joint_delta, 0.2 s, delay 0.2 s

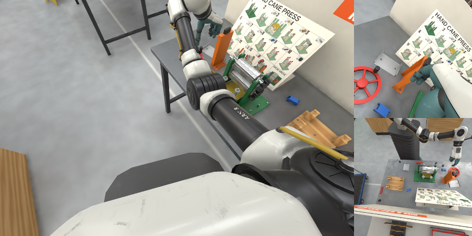R joints 57 -2 57 -35 -96 57, 642 -302 207, -3 0 -100, 43 -90 -1, 80, tips 15 -2 124, 24 92 126, 6 94 125, -10 40 66, -22 39 60. Torso joints 356. Base. Camera 71 -19 637, 44 -12 -89, -25 -97 1

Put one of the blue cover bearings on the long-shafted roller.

R391495533462556592468t500517500i500489500m500487500r500500500l500500500 B500500500
